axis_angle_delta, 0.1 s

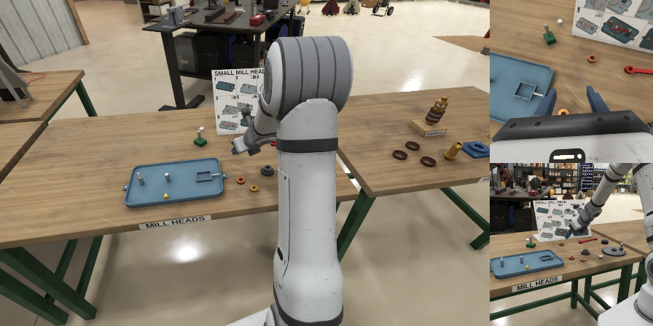R 664 -111 131, 65 6 -76, 16 -99 5, 58. Base. Head -20 42. Camera 3 121 679, 70 -26 -66, -34 -94 0

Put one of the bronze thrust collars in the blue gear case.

position: -1.5 -0.8 -1.5; rotation: 0.26 -0.21 0.94 9.5
